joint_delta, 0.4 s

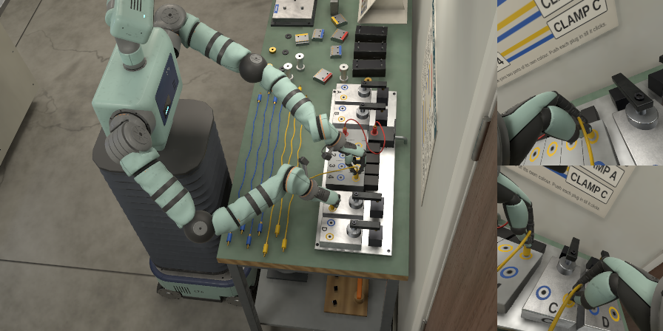R joints 41 38 -37 89 49 -76 89, 585 -185 86, 10 29 -95, 95 -30 1, 0, tips 14 31 104, 14 46 105, 6 37 53. L joints 79 0 -72 28 60 -55 97, 650 -67 90, 9 -30 -95, -96 -29 0, 0, tips 15 -33 104, 15 -47 105, 6 -37 54. Torso joints 330. Base. Camera 687 -1132 1615, -20 56 -80, 98 16 -13

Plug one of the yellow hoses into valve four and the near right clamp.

R502497497487499507493500t499509497i502491497m500500501 L508421514331522582390500t499491497i501509497m500499499 T499 B500500500
